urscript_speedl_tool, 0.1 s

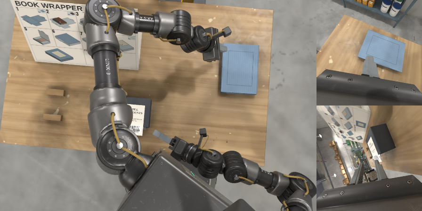R -2 1130 -11, -82 36 45, 30 93 -19, 32. L 239 1165 308, 62 78 5, 8 1 -100, 0. Base. Camera 1270, 0 100 8, 100 0 0

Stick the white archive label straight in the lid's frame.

speedl(in_tool([-0.132, 0.032, 0.080, 0.34, 0.17, 0.16]), a=5) # right
rq_move(181) # right
speedl(in_tool([-0.032, 0.021, -0.035, 0.04, 0.06, -0.05]), a=5) # left
rq_move(254) # left
set_base([0.000, 0.000, 0.00])
